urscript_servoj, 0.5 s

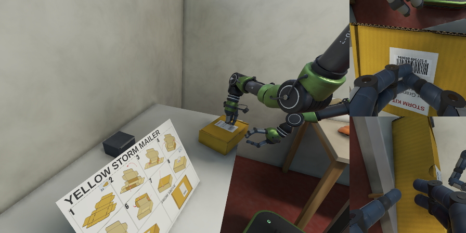R joints -17 -24 82 31 -32 -33, 380 -56 46, 78 54 -31, 36 2 93, 16, tips 0 -17 145, 12 16 147, -12 16 147. L joints -32 15 72 -20 -101 -56, 484 -28 112, 2 -28 -96, -5 96 -28, 0, tips 0 2 143, 12 -2 146, -12 -3 146. Torso joints 811. Base. Camera 121 740 582, 64 -60 -48, -68 -73 0
servoj([-0.3024, -0.4108, 1.4247, 0.5368, -0.5640, -0.5809]) # right
rq_move(223) # right
set_thumb([0.000, -0.017, 0.145]) # right
set_index([0.012, 0.016, 0.147]) # right
set_middle([-0.012, 0.016, 0.147]) # right
servoj([-0.5656, 0.2679, 1.2539, -0.3463, -1.7587, -0.9782]) # left
rq_move(255) # left
set_thumb([0.000, 0.002, 0.143]) # left
set_index([0.012, -0.002, 0.146]) # left
set_middle([-0.012, -0.003, 0.146]) # left
set_torso([0.811])
set_base([0.000, 0.000, 0.0000])

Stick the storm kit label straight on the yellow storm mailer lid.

servoj([-0.3033, -0.4100, 1.4236, 0.5336, -0.5640, -0.5759]) # right
servoj([-0.5794, 0.2521, 1.2139, -0.3376, -1.7124, -0.9476]) # left
set_thumb([0.000, 0.003, 0.144]) # left
set_index([0.012, -0.002, 0.145]) # left
set_middle([-0.012, -0.003, 0.145]) # left
set_base([0.000, 0.000, -0.0001])
